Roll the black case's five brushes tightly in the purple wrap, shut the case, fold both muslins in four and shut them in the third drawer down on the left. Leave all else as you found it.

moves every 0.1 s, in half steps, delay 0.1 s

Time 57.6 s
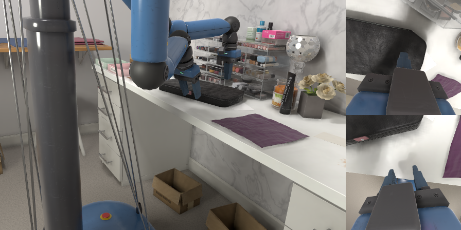C519 R524580541528591531575500433049e487539447 L567572594507599508575500433000e488516561

B502505500
B508516500
B516530500
B521540500
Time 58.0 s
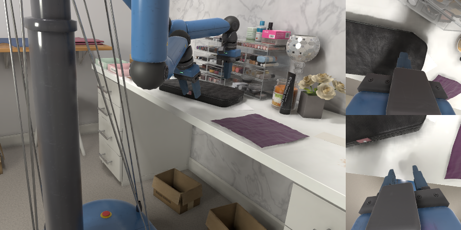C519 R524579545528591532575501433049e487539450 L567571597507599509574501433000e488516565

B523543500
B520538500
B515527500
R501496491503500499500 B506512500
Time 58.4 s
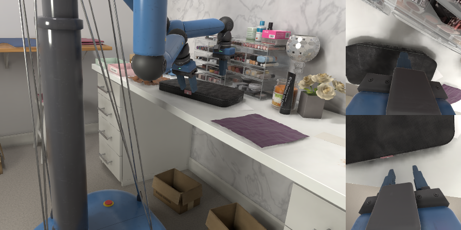C519 R522580568528591530575499433049e485539470 L565573621507600507575500433000e486516585

hold
hold
R499498494
hold
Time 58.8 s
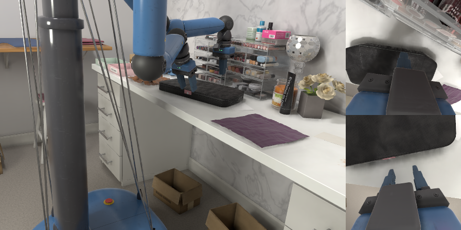C519 R522580567528590532575500433049e485539473 L565571619507599508574500433000e486516588

hold
hold
hold
hold
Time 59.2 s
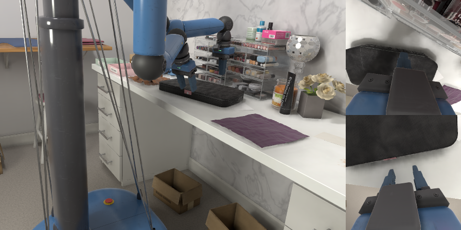C519 R522580568528591532575500434049e485539473 L565572621507599508575500433000e486516588

hold
R498504499 L502510501
R497508498 L503520502
R496508495 L505522503
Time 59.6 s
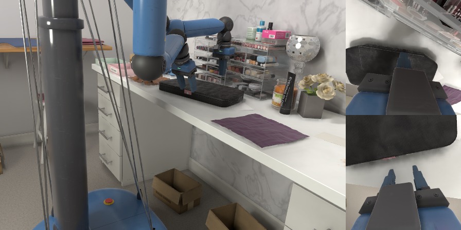C519 R522580568528591532575500433049e485539473 L565573620507599508575500433000e486516588

R494508494 L506522501
R494508494 L504520500
R497508493 L504520500
R497508493 L503522502
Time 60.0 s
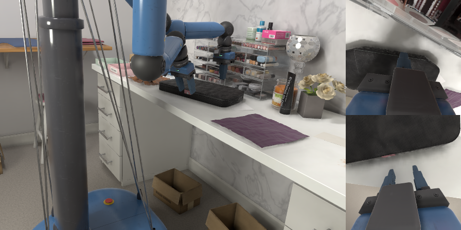C519 R521582566528591532575500434049e485539471 L567578621507599508575500433000e488514589

R496508495 L503522502
R497510498 L502522501
R500512500 L500524500
R500514500 L500524500
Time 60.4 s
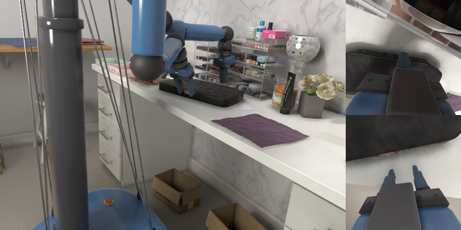C519 R520585566528591532575500433049e484539470 L567584621506599508575500433000e489513589

R500514500 L500522500
R500516500 L500522500
R500514500 L498522499
L496514495
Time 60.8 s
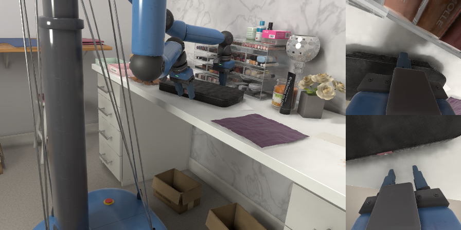C519 R520588566528591532575500433049e484539470 L567589621507599508575500433000e490512589

R498502499 L494506491496500502500
L490504489495500504500
L492500490496500502500
R500500500 L490500489496500502500
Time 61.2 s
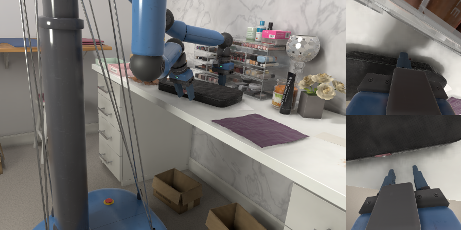C519 R520589566528591532575500433049e484539470 L566590620505600506575500433000e490512590

L490502489498500503500
L490502489498500503500
R500500500 L490500489496500502500
L492500490495500504500
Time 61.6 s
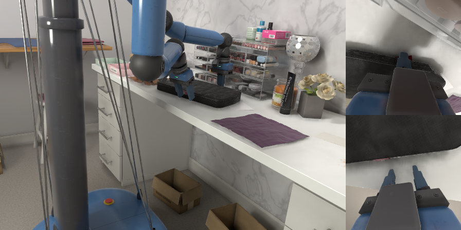C519 R520589566528591532575500433049e484539470 L564590617503600504575500433000e489513589

L493502493
R500500500 L491500492496500502500
L490500489496500502500
L492500490498500503500
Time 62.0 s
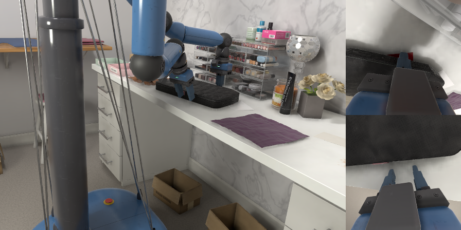C519 R520589566528591532575500433049e484539470 L562591616501600500575500433000e489513589

L492502490498500503500
L494500494
L497500498
hold
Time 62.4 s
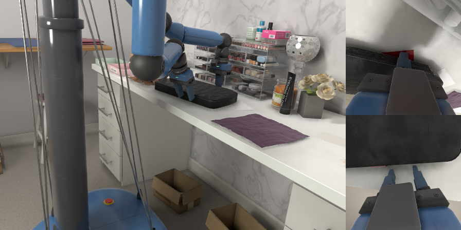C519 R520589566528591532575500433049e484539470 L561591614499600499575500433000e488514588

hold
R496500500502502501520 L497500501499504502500
R492502502503504502500 L497500501499506502500
R491502504503506502500 L499500502498508499500
R490502505502506504500 L499500502498508499500
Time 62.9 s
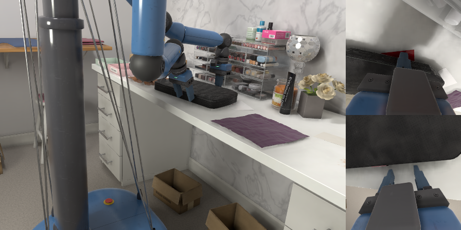C519 R519589566528590532573502432062e484539469 L561591614499600499572500431000e488514588

R490500505502504504500 L499498502500508500500
R492500505503504502500 L499498502500506500500
R493500507 L500500500500504500500
R493500512
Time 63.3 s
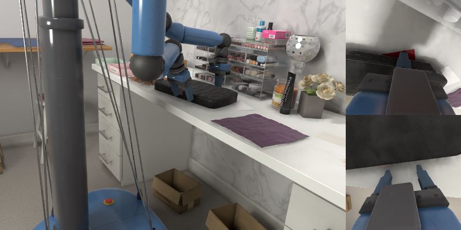C519 R517590567527590533571505429069e484539470 L561591615499600498569500427000e488514589

R492500514 L500498500
R492502514
R492500514
R493500512
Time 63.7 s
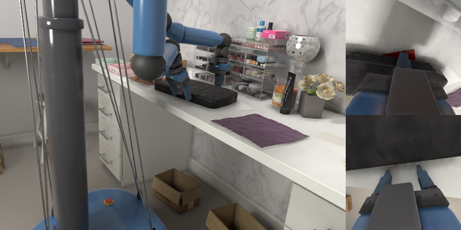C519 R516590570527590533571505429069e485539472 L561591615499600498568500427000e488514589

R496500507
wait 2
R500500500
R503500502
R506500506
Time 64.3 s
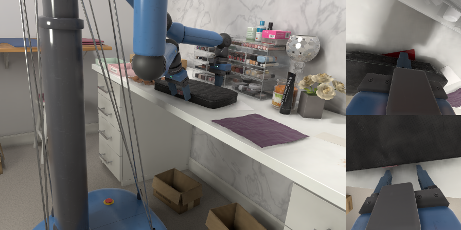C519 R515590571527590533571505429069e485539473 L561591615499600498568500427000e488514589

R506500506
R506498506
R507498507
R507498507
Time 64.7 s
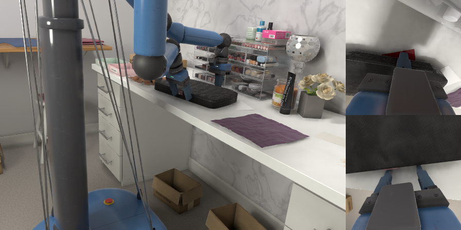C519 R516590573527590533571505429069e485539475 L561591615499600498568500427000e488514589

R509498508 L498500499499500502500
R511498509 L497502498
R511498512
R511496512
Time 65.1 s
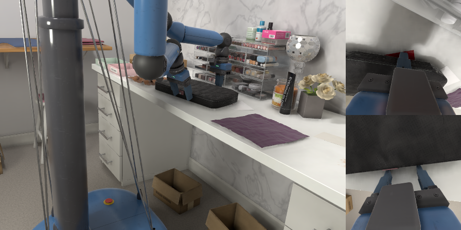C519 R517590573526591533571505430069e486539476 L561591615499600499568500427000e489513589

R513496513
R515496514
R516494517504502498500
R517494518
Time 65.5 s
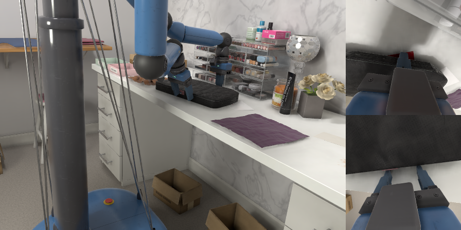C519 R518591574526591532571505430069e486539477 L562590616501600500569500427000e489513589

R498500499500500500500 L498500499500500500500
hold
R499502497501500498500
hold
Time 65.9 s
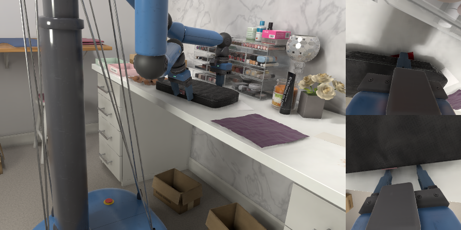C519 R518591574525592531571505430069e486539478 L562590616501600501568500427000e488514589

hold
hold
R498494499
R498492499
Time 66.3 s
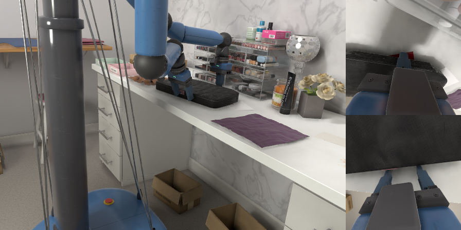C519 R518591574525591532571505430069e486539477 L562590616501600500569499427000e489513589

R502494501 L497500498
R502496504 L495500497
R504498505 L494500494
R507498507 L493500493
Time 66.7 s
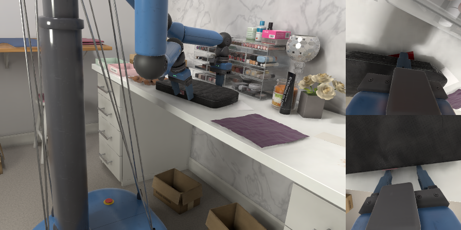C519 R518590574525592531571505430069e486539477 L562590616501600500569499427000e488514589

R511496509 L491502492
R511494512 L490502489
R512492515 L487502487
R514492516 L485504486
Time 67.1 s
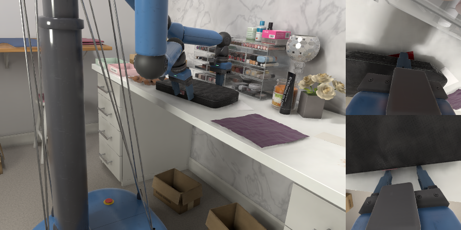C519 R518590574524592530571505430069e486539478 L562589616502600501569499427000e487515588

hold
hold
hold
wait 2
R514492516509500496500
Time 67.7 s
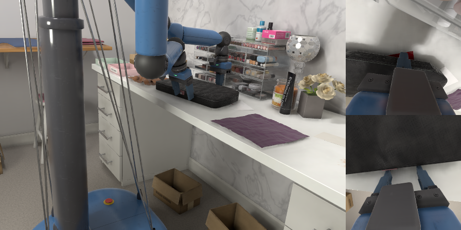C519 R518590574523593529571504430069e486539479 L562589616503600502569499427000e487515588

R514490516512500500500
R514490516513502501500
R514490516513502501500
R514488516513502501500
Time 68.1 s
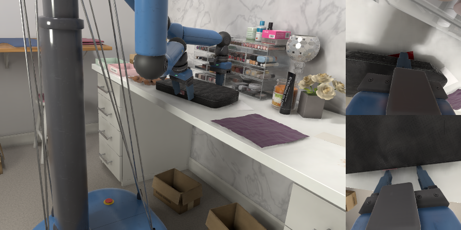C519 R518589574520592533571510430069e486539477 L562589616503600502569499427000e487515588

R515488514513502501500
R515490514513502501500
R514490516512502500500
R514490516512502500500
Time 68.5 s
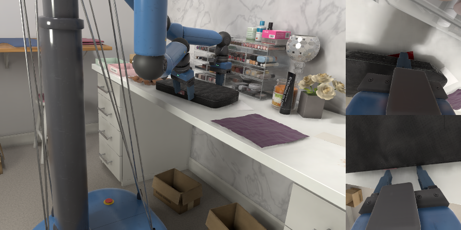C519 R518589574515591538570517431069e486539475 L562589616503600502569499427000e487515588

R514488516513502501500
hold
L486506484
R512494515
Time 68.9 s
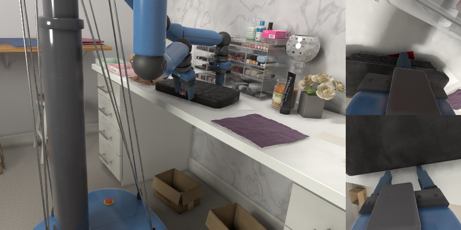C519 R519588574513590541569522431069e485539474 L562589616503600501569499427000e487515588

hold
hold
R501494506
R492494497504496493470
R491492495502490485500
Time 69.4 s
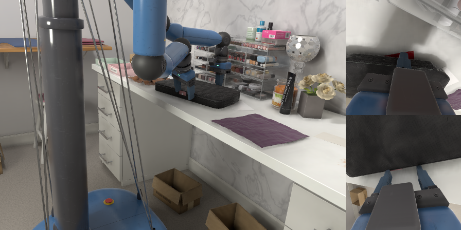C519 R518588574514590542568522430069e485539473 L561590616502600501569499427000e486516588

R494490494498484477500
R494486494494482475500
R495486492493482477500
R494488491493482477500
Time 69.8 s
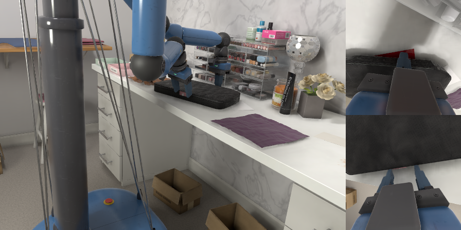C519 R517585572522588542577511437051e484539470 L561590615501600500569499427000e486516588

R492488490493482477500
R494488491493482477500
R495488492494484480500
R496492495496490488500
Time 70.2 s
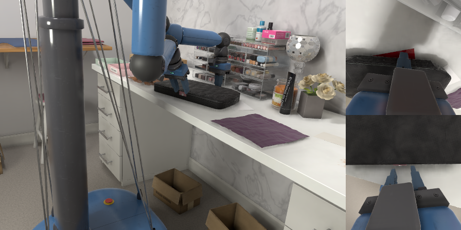C519 R515583570532586541585493448040e484539468 L561590614501600500569499427000e486516587

R497498498499496494500
hold
R500500500
hold
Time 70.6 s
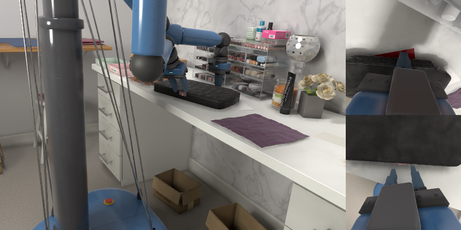C519 R515582569535584541587487452040e485539466 L560590614501600500569499427000e486516587

R502498497 L499500497 B500501500
R504500493 L501500494 B500503500
R505500491 L504500490 B500505500
R506498490 L507498488 B500507500
R507498485 L508498486 B500509500
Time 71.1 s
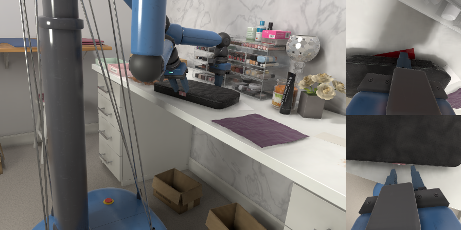C519 R515582569535584541587487452040e484539466 L560590614501600500569500427000e486516588

R509500482 L511500483 B500511500
R513500480 L513500480 B500512500
R514500478 L514498478 B500513500
R515500476 L515498476 B500514500
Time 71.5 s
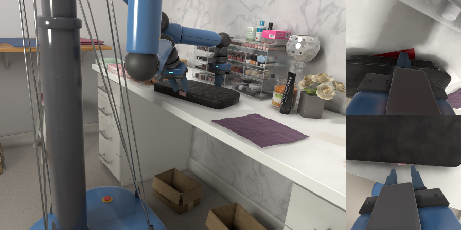C519 R515582569535584541587487452040e480538467 L560590614501600500569500427000e485515591

R516500474 L515500476 B500515500
R516500474 L516498474 B500515500
R516500474 L516498474 B500516500
R515498476 L516498474 B500516500
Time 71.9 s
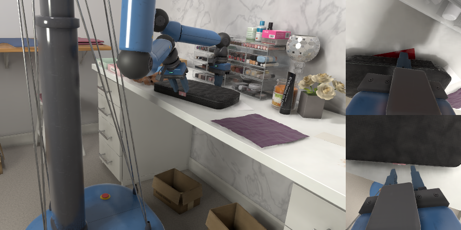C519 R515582569535584541587487452040e475538468 L560590614501600500568500427000e485512594

R513500475 L516500474 B500515500
R515500476 L515500476 B500514500
R515498476 L514500478 B500513500
R513500480 L513500480 B500512500
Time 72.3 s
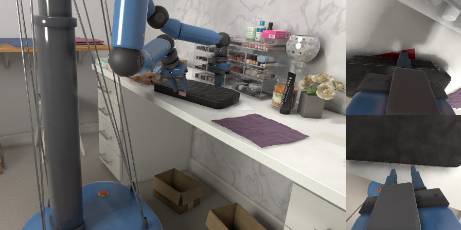C519 R515582570535584541587487452040e468537470 L560590615501600500569500427000e485509598

R511500483 L511498483 B500510500
R509500485 L507498485 B500509500
R507500488 L507498488 B500507500
R505498491 L506498490 B500505500
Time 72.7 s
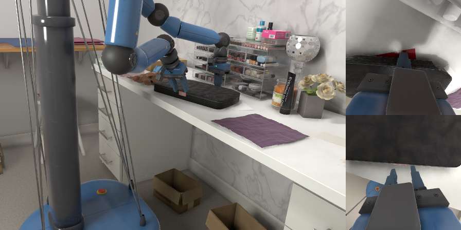C519 R515582570535584541587487452040e463536472 L560590615501600500569500427000e485507600

R503498495 L503500495 B500503501
R502500497
L501500498
hold
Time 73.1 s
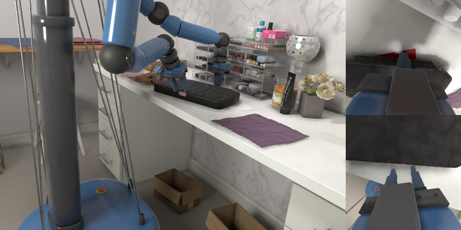C519 R514582570535584541587487452040e462536473 L560590615501600500569499427000e485506601

hold
hold
R500500500499498497500
R499500502496492491500
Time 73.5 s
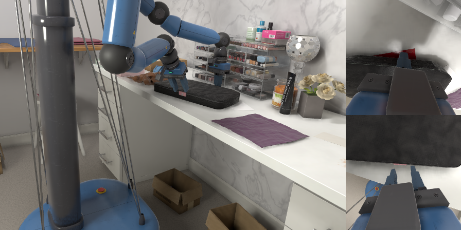C519 R515582570535584541587487452040e462536473 L560590615501600500569499427000e485506601

R498500503493486481500
R497500505493484477500
R497500505493484477500
R498500503491484476500
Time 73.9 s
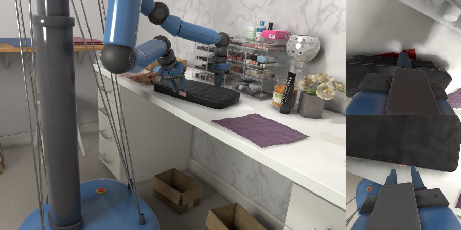C519 R514582571541581541588474461040e463535471 L560590615501600500569499427000e485506601

R498502503491484476500
R496502502491482476500
R497500505493482477500
R497500505493484477500
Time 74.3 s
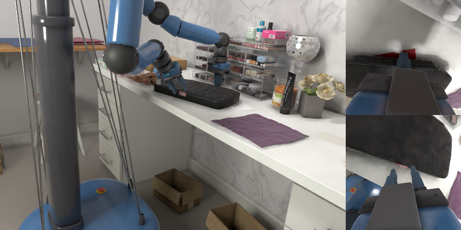C519 R514582571551575542586456475040e466535469 L560590615501600500569499427000e485506601

R497500505491484476500
R497498505491484476500
R497500505493484477500
R497500505493482477500
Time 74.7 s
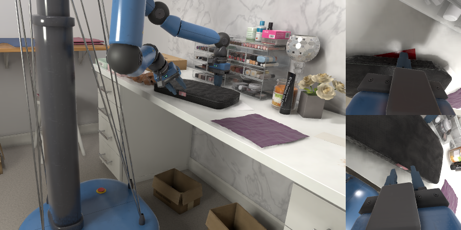C519 R513582573558568544579440489040e468535468 L560590615501600500569499427000e485506601

R495500504491482476500
R494500506491484476500
R496498507493484477500
R497500505493484477500
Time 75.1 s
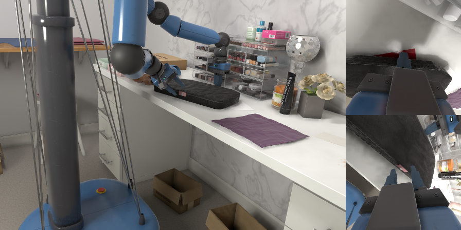C519 R512583574564559548567426503040e471534467 L560590615501600500569499427000e485506601

R495500504491482476500
R494500506491482476500
R496500507493484477500
R499506506494486480500
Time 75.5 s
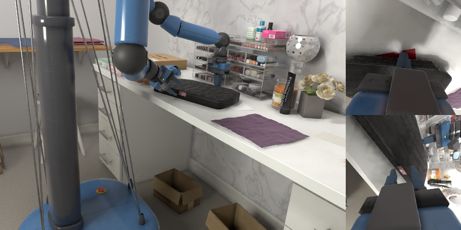C519 R511583575567550554551415515040e473534466 L560590615501600500569499427000e485506601

R501512503493486481500
R502514504493486481500
R502514504494488482500
R501508503496492491500
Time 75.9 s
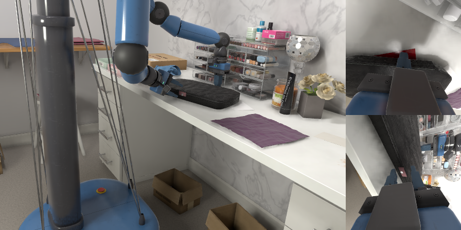C519 R511585576568543559535410525040e473534466 L560590615501600500569499427000e485506601

hold
R501500498500500500500
R500500500
hold
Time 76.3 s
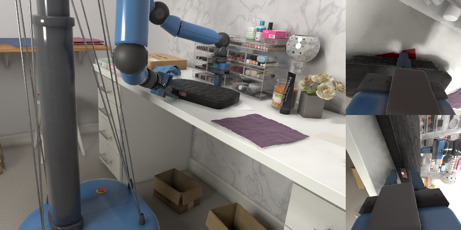C519 R512586576568541561530409528040e473534466 L560590615501600500569499427000e485506601

hold
R504500498500496500500 L499500502500498500500
R508498495500494500500 L498500503500496500500
R510498495502494501500 L495500504500494500500
R510500495503492499500 L495500504500494500500
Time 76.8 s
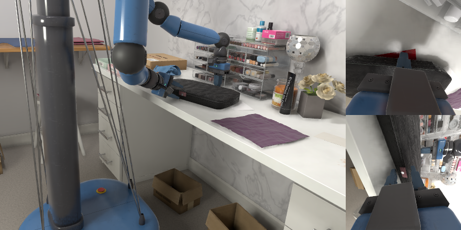C519 R512586576567541562530409528040e471534465 L560590615501600500570499428000e485506601

R510500495501492498500 L497500505500494500500
R510500495500494500500 L497498505499494502500
R510500495500494500500 L497498505499494502500
R509500496500494500500 L498500503500496500500
